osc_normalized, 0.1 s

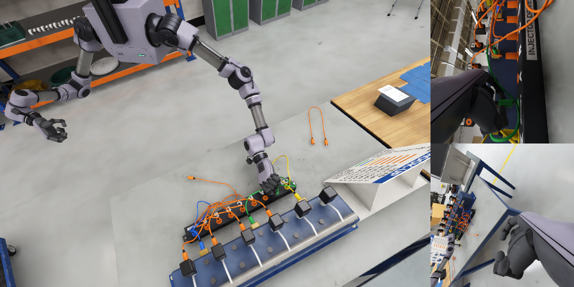R 455 -200 273, -48 86 -18, 67 23 -71, 12, tips 16 27 108, 23 65 109, 5 43 74, -11 40 66, -27 38 59. L 406 751 67, 27 81 -53, -94 8 -34, 2, tips 13 -33 108, 22 -56 110, 5 -45 62, -12 -43 56, -28 -40 51. Base. Camera 798 724 893, -54 -30 -79, -32 94 -13

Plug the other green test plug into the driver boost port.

[0.000, 0.000, 0.000, 0.000, 0.000, 0.000, 0.74, 0.000, 0.000, 0.000, 0.000, 0.000, 0.000, 0.000, 0.000, 0.000, 0.000, 0.000, 0.000, 0.000, 0.000, 0.000, -0.010, -0.031, 0.001, -0.001, -0.006, 0.000, 1.00, 0.000, 0.000, 0.000, 0.000, 0.000, 0.000, 0.000, 0.000, 0.000, 0.000, 0.000, 0.000, 0.000, 0.000, 0.000, 0.000, 0.000, 0.000]
